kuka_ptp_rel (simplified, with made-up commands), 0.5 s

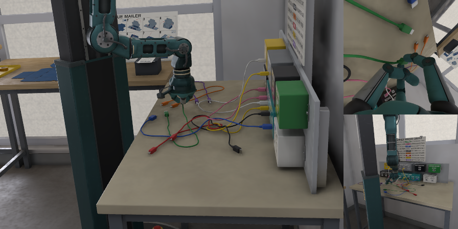R joints -67 -16 99 0 -84 -73, 85 242 53, -49 41 -77, -58 50 64, 23, tips 0 29 107, 14 8 151, -13 7 150. Torso joints 843. Base. Camera 1245 -815 554, -72 62 -33, 67 74 -7

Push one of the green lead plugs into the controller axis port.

PTP_REL {A1 19.35, A2 -0.27, A3 9.83, A4 -0.11, A5 -9.38, A6 14.00}
GRIP(8.5)
